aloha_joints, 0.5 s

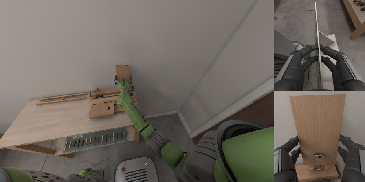R joints -29 -6 51 58 105 41 -35, 711 -2 1048, 100 -5 -7, -5 -100 -5, 97, tips 19 -57 147, 18 56 147, -18 56 147, -18 -57 147. L joints 66 -4 -8 52 112 79 26, -33 346 521, -70 3 -71, 6 100 -2, 0, tips 18 3 145, 18 -9 145, -18 -9 145, -18 4 145. Torso joints 713. Base. Camera 111 -11 1557, 65 -12 -75, -17 -98 0
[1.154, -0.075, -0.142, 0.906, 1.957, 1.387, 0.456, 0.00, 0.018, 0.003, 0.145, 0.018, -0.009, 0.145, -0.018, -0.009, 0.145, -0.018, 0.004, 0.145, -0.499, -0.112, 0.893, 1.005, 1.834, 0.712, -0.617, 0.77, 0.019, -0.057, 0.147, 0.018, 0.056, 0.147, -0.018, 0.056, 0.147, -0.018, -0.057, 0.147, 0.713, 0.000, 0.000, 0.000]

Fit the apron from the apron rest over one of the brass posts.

[1.154, -0.076, -0.142, 0.908, 1.956, 1.387, 0.457, 0.00, 0.018, -0.023, 0.128, 0.017, 0.028, 0.119, -0.019, 0.028, 0.118, -0.018, -0.027, 0.124, -0.484, -0.060, 0.760, 1.028, 1.675, 0.590, -0.442, 0.65, 0.019, -0.024, 0.145, 0.018, 0.006, 0.139, -0.018, 0.005, 0.138, -0.018, -0.006, 0.139, 0.713, 0.000, 0.000, 0.000]
